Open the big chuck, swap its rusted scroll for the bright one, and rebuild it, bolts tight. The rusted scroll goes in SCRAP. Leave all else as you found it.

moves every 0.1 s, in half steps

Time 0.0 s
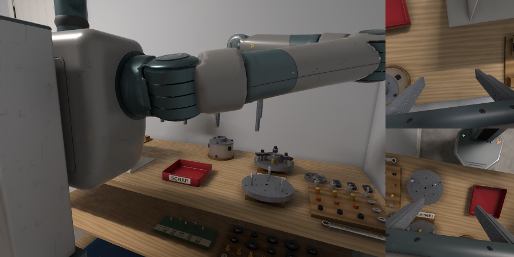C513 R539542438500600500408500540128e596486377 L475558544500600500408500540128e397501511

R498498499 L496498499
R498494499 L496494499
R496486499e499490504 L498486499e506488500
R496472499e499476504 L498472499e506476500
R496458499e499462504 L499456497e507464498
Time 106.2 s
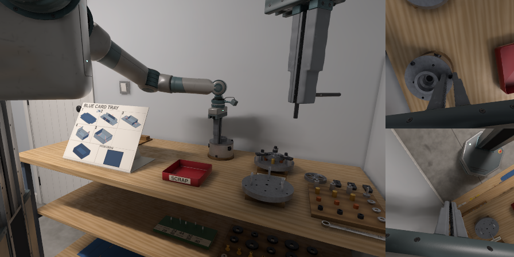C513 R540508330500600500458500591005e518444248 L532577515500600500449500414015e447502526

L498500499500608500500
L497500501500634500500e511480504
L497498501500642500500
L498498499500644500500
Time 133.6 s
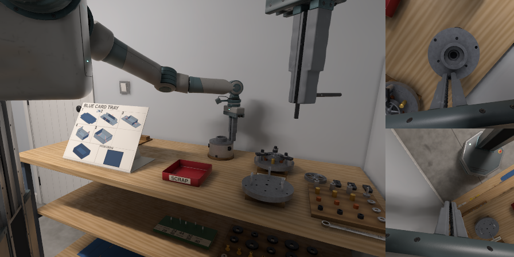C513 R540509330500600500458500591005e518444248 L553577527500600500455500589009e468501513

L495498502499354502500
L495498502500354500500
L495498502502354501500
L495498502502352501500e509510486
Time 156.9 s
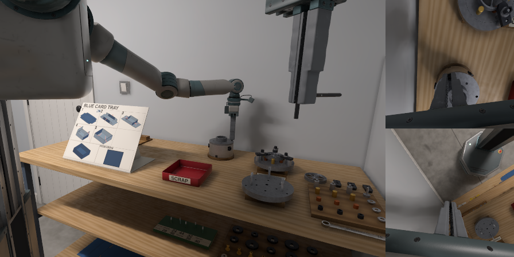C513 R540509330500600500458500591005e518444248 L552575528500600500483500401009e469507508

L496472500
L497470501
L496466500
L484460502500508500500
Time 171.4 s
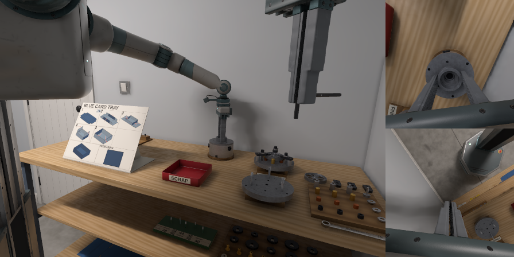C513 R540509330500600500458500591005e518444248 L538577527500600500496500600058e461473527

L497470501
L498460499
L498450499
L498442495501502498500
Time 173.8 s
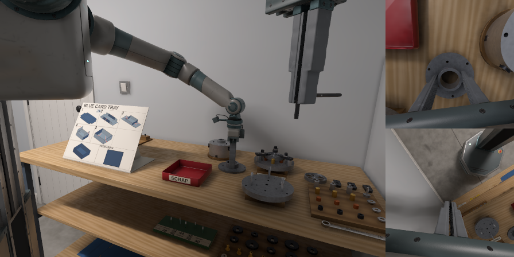C513 R540509330500600500458500591005e518444248 L546595486499600500522500598058e477484512

hold
hold
hold
L497500501500500500520
hold
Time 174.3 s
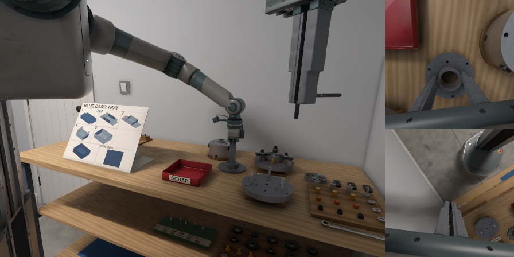C513 R540509330500600500458500591005e518444248 L546595486500600500522500598059e477484512

hold
hold
L496488500
L496468499
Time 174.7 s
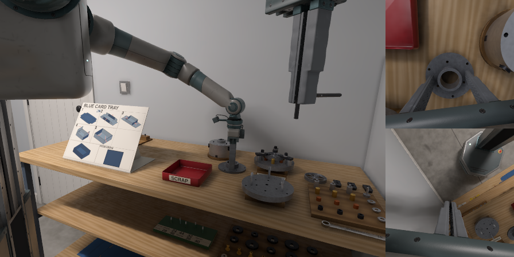C513 R540509330500600500458500591005e518444248 L546595486499600500522500598078e477484511

L497446501500498500500
L496434505500494500500e494460517
L494420517500490500500e490450522
L492406533500488500500e480442529
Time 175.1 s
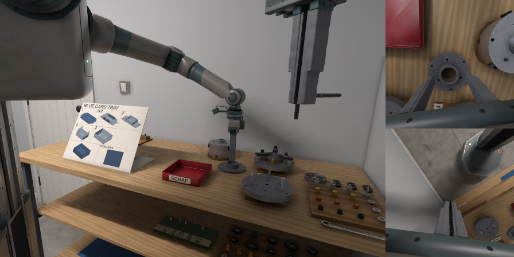C513 R540509330500600500458500591005e518444248 L546583487500600500518500598078e476478515

L486398559498484499484e468440539
L482400587498482499500
L474416612500482500500
L472434629500482500500
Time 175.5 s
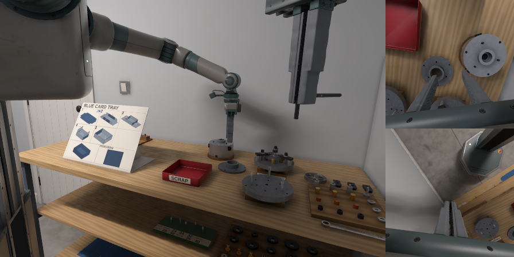C513 R540509330500600500458500591005e518444248 L543568502500600500508500600062e468468523

L471460632499482502500e450484535
L473482627500482500500e462498526
L477504605500486500500e477506515
L483526577502488501500e492520503
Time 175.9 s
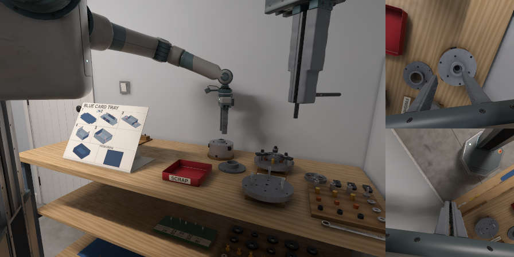C513 R540508330500600500458500591005e518444248 L540564521500600499499501600062e460466529

L488538549502492501500
L493542523
L496532509
L497520501
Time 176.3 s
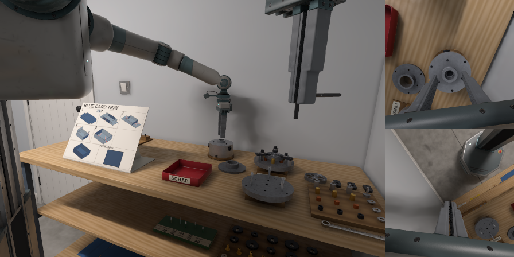C513 R540509330500600500458500591005e518444248 L538571527499600500496500600062e460470528

L498506499
hold
hold
hold
L498518499
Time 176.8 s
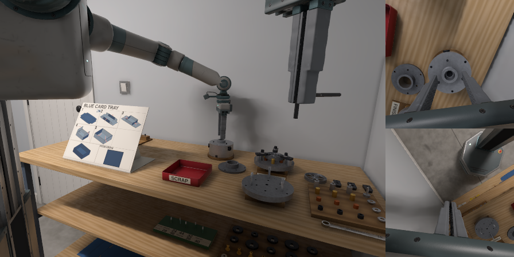C513 R540509330500600500458500591005e518444248 L538572527500600500496500600062e460470528

L498534499
L496540499
L497528501
hold
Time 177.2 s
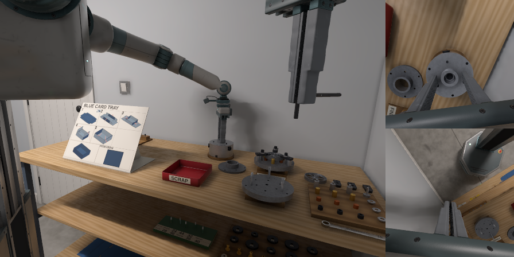C513 R540509330500600500458500591005e518444248 L538578527499600500496500600062e461474527

hold
hold
L498498499500500500460
L498498499500500500460
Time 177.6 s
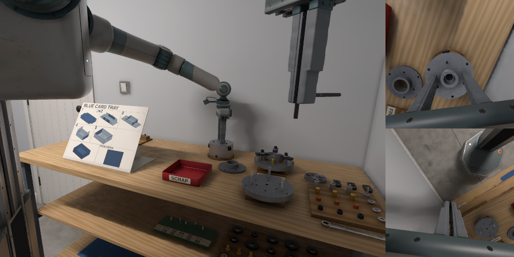C513 R540509330500600500458500591005e518444248 L538579527500600500496500600047e461474527

L498498499498500499460
L498498499500500500490
L498498499500500500490
L498498499500500500490
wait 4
L498492499
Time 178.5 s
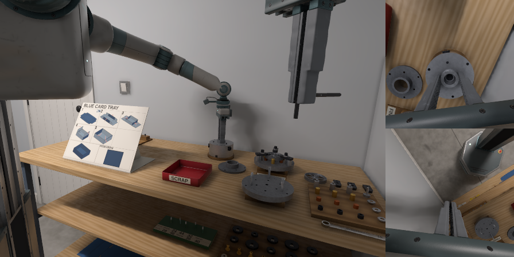C513 R540509330500600500458500591005e518444248 L538579527499600500496500600044e461475527

L498486499
L498478499
L498470499
L498464499
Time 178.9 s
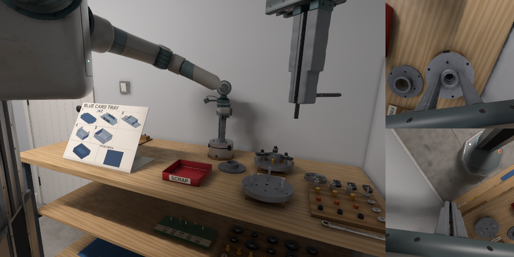C513 R540509330500600499458500591005e518444248 L538577527499600500496500600044e460474527

L498462499
L494458498e501476503
L491444496500504500500
L478428491500506500500
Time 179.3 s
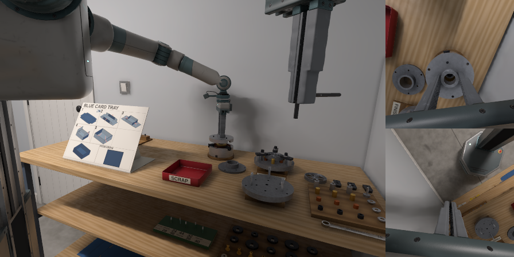C513 R540509330500600499458500591005e518444248 L538570527499600500497500600044e459470529

L460420482500510500500
L423428466499512497500
L389448453498516499500e409460547
L365488444498516499500e404484543
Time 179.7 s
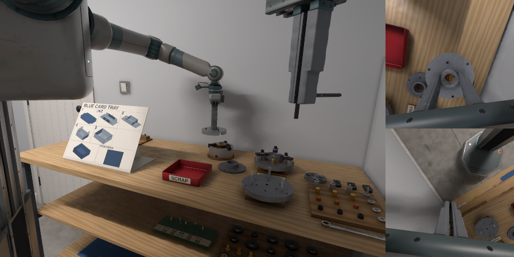C513 R540509330500600500458500591005e518444248 L525560522501600500505500600044e448462535

L362526441499518502500e414502534
L375568446499518502500e436524523
L394596453499518502500e459540512
L426604465497516501500e484550502
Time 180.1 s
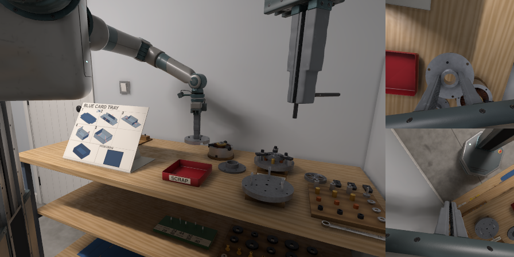C513 R540509330500600499458500591005e518445248 L505573513500600500515500599044e435464540

L449600476499512502500e497552497
L473582486500510500500e514540492
L484564492500508500500
L491544495
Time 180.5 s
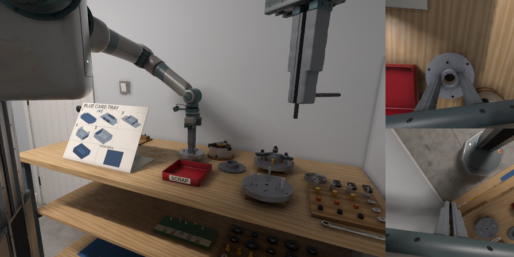C513 R540509330500600499458500591005e518444248 L500588511500600500521500598044e435472539

L494530498
L496522499
L498514499
L498506499
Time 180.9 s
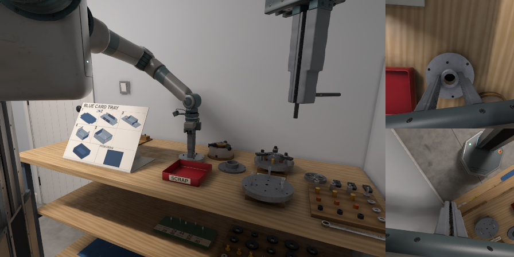C513 R540508330500600499458500591005e518445248 L500593511499600500521500598044e436475539

hold
hold
hold
hold
L499498497500500500518
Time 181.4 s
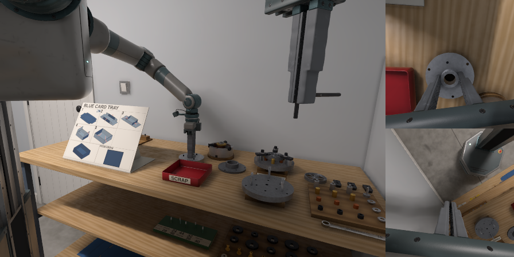C513 R540508330500600499458500591005e518445248 L500593511500600500521500598049e436476538

hold
L496502499
hold
L497498501
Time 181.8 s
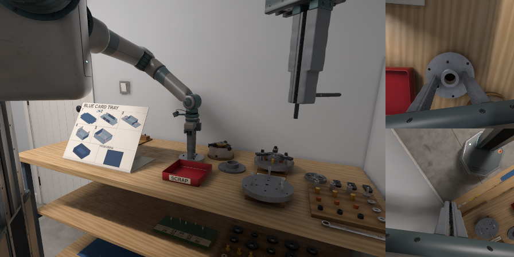C513 R540509330500600500458500591005e518445248 L500593511500600500521500598062e437476538

L498484499
L498466499
L500448500501498498500
L505436504501494498500
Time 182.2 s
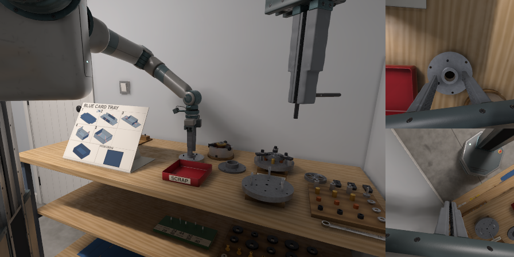C513 R540509330500600499458500591005e518445248 L500588511500600500521500598062e435474539

L522420510500490500500e503460503
L544408519500486500497
L574410530499484502500
L598420542500482500500
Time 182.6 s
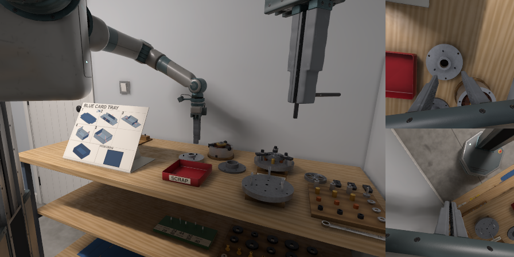C513 R540508330500600499458500591005e518445248 L509573515500600500513500599059e436467540

L614440548500480500500
L622458551500480500500e592494462
L616482549500482500500e594506457
L605502544500484500500e596518451
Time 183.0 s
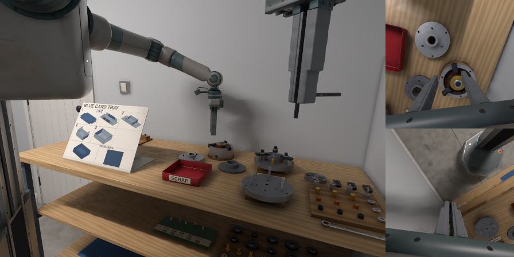C513 R540508330500600499458500591005e518444248 L527567522499600499503501600059e449465534

L577524534501488498500
L551538524501490498500
L525544514
L509542505
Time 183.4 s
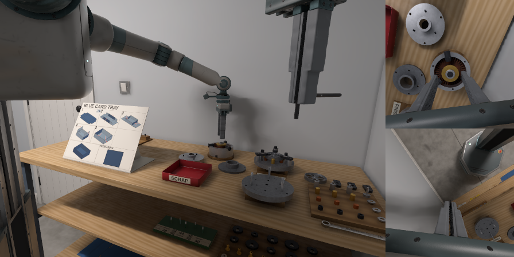C513 R540509330500600500458500591005e518444248 L538573527499600499496501600059e459470528

L501526503
hold
hold
hold
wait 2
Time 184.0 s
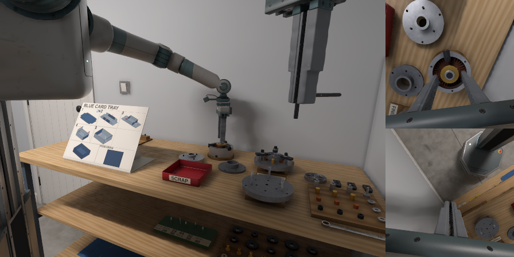C513 R540509330500600500458500591005e518444248 L538576527500600499496501600059e460473528

L498518499
L498536499
L498540499
L498530499
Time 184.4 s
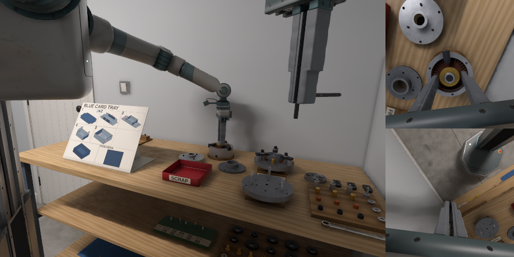C513 R540509330500600500458500591005e518444248 L538580527500600499496501600059e461476527

hold
hold
hold
L496498499503498499460
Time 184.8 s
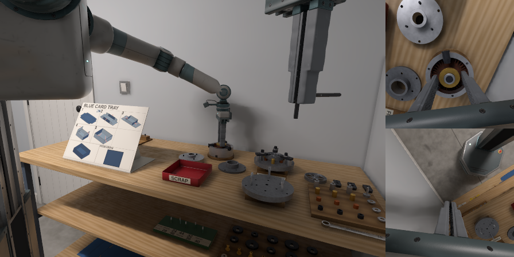C513 R540509330500600500458500591005e518444248 L538582527500600499496501600059e461477526

L498498499502498501460
L497498501500500500460
L498498499500500500490
L498498499500500500490
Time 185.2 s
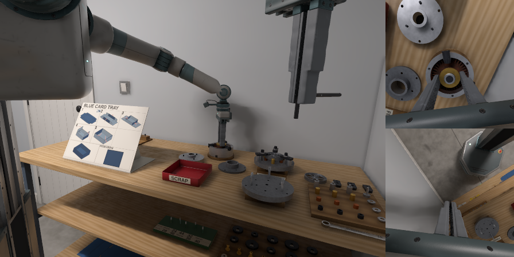C513 R540509330500600500458500591005e518444248 L538582527500600500495500600051e462477526

L498498499500500500490
hold
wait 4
L497490501
L497482501
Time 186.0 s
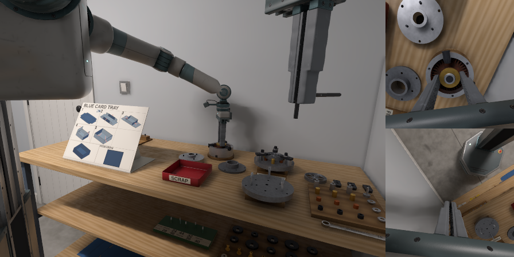C513 R540509330500600500458500591005e518444248 L539582527500600500496500600051e462477526

L497472501
L496466500e499480504
L496458500501498498500e495472507
L490450503501496498500
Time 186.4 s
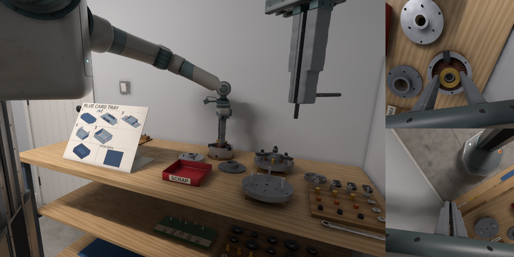C513 R540509330500600500458500591005e518444248 L538577527500600500495500600051e460473527

L473438509500492500500
L450434519499488502500
L412454535499484502500
L381488549500482500500e397480551
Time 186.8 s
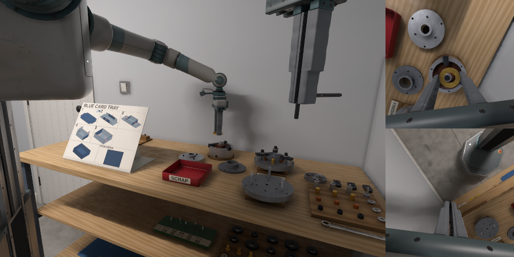C513 R540509330500600500458500591005e518444248 L532568530500600500489500599051e452467533

L371540551500480500500e400504543
L384582546498480499500
L414608534499480502500
L446610522500482500500
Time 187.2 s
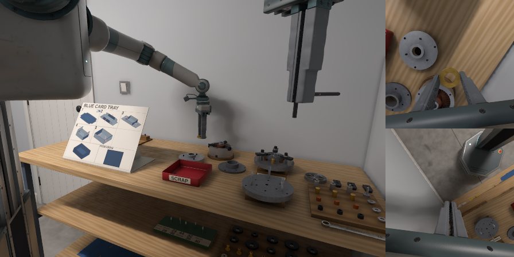C513 R539508330500600500458500591005e518444248 L512578538500600500478500597051e437470539

L472594511500486500500
L486576503500490500500
L492556499e520530488
L494540500501496498500
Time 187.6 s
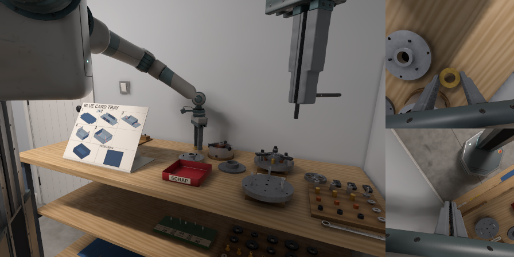C513 R540509330500600499458500591005e518444248 L508593540499600499471500596051e438478538

L496528500
L497522501
hold
hold
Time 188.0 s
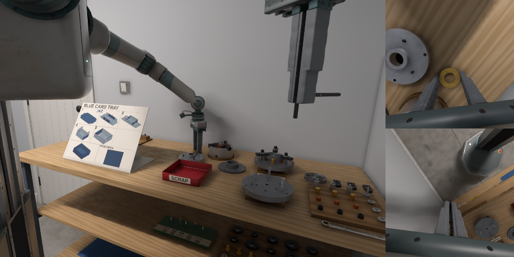C513 R540508330500600500458500591005e518444248 L508598540500600500470500595051e439480537

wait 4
L499498497
hold
hold
L499498497500500500510
L499498497500500500508
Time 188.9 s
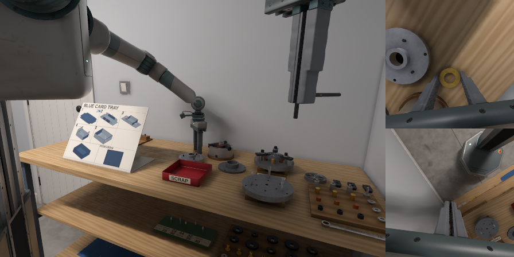C513 R540508330500600499458500591005e518444248 L508598540500600500470500595061e439480537

hold
hold
L498494499
L498486499
L498466499500490500500
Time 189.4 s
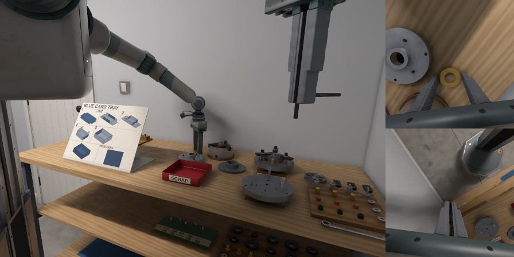C513 R540509330500600499458500591005e518444248 L508597540500600500470500595059e439480537

L497444497500472500500
L497416486500446500500
L498390471500422500500e482440514
L508374452500404500475
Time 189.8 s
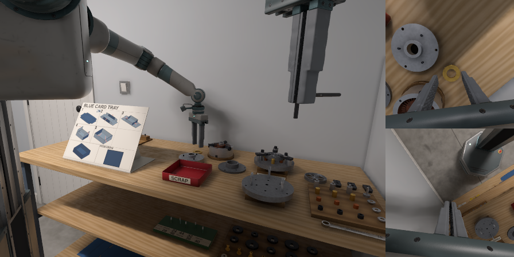C513 R540508330500600499458500591005e518444248 L508585538500600500447500585059e435473539

L521372433499396502500
L543396431499392502500
L576440446499394502500e576480475
L589490468499404502500e590504466
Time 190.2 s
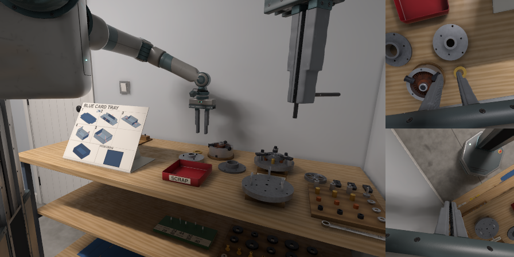C513 R539508330500600499458500591005e518444248 L513568529500600500411500545034e438464539

L575534488499418502500e582524465
L547554501500440500500e560534472
L520556503501462498500
L506542502
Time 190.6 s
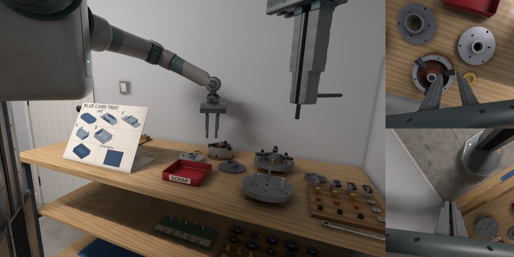C513 R540509330500600500458500591005e518444248 L525573526499600500400499501034e449469534

hold
L498508499
L498500499500500500500
hold
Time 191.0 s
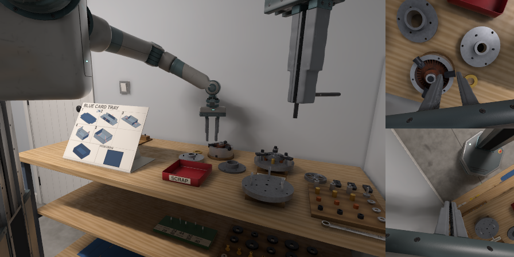C513 R540508330500600500458500591005e518444248 L526577526500600500400500496034e450470534

hold
L496506500
L496514500
L496528500
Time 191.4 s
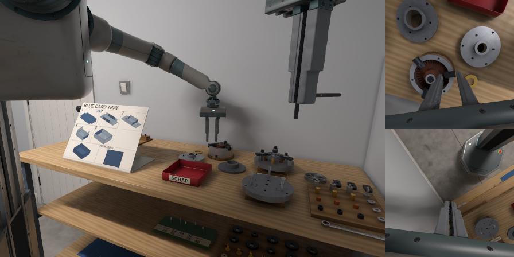C513 R540509330500600500458500591005e518444248 L526578526500600500400500496034e450471533

L498536499
L498534499
L498526499
L498514499
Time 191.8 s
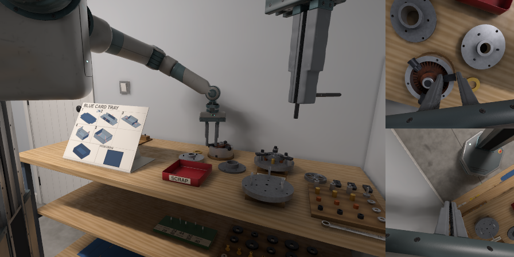C513 R540509330500600500458500591005e518444248 L526584526499600500400499496034e451475532

hold
hold
hold
L498498499500500500466
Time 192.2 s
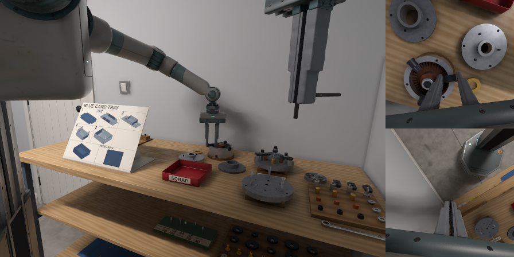C513 R540508330500600500458500591005e518444248 L526585526500600500400500496034e452475532

hold
hold
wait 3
L498492499
L498486499
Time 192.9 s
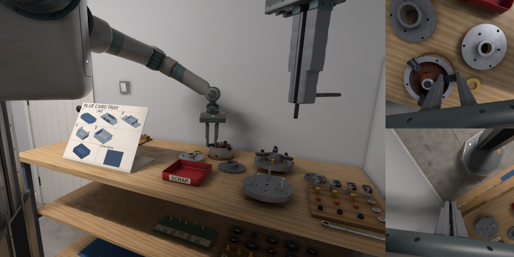C513 R540509330500600500458500591005e518444248 L526585526499600500400499496030e452475532

L497478501
L496474500
L491468501
L483462504
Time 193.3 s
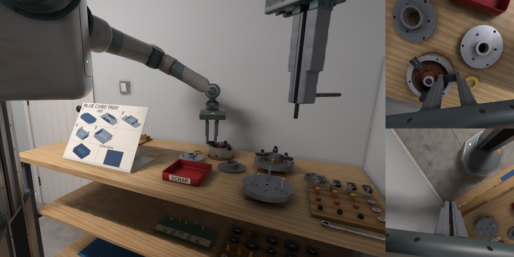C513 R540509330500600500458500591005e518444248 L525581526500600500400500496030e450473533

L462462511e465476519
L436466521e442474527
L402482531e414478536
L376500538e396486537
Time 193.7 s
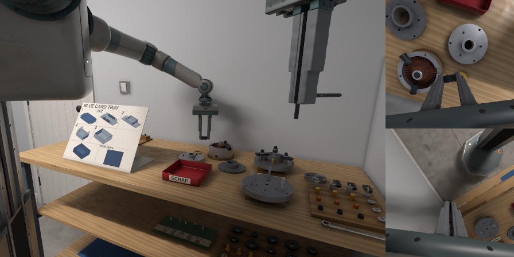C513 R540509330500600500458500591005e518445248 L514576530500600500400500496030e441469538

L364524542e389500533
L367544541e396512525
L391560533e426518515
L421568523
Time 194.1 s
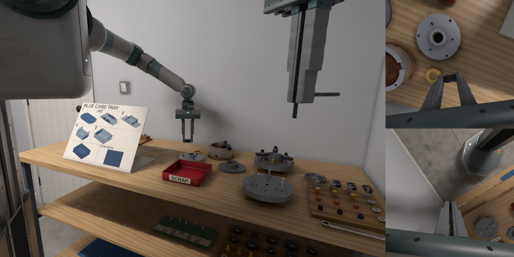C513 R539508330500600500458500591005e518444248 L495582537500600500400500496030e423469543

L453564512
L474556507
L489546502
L494536500
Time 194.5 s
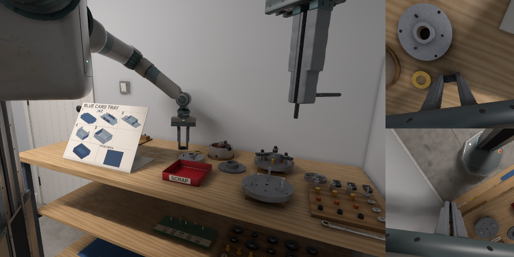C513 R540509330500600499458500591005e518444248 L489593538499600500400499496030e421474543

L496526499
L498518499
L498510499
hold
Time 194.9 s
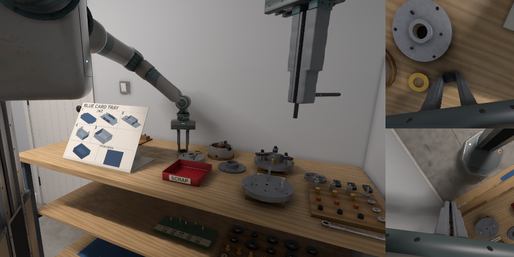C513 R540508330500600499458500591005e518444248 L488597539499600500400499496030e422476542

hold
hold
L498500499500500500510
hold
hold
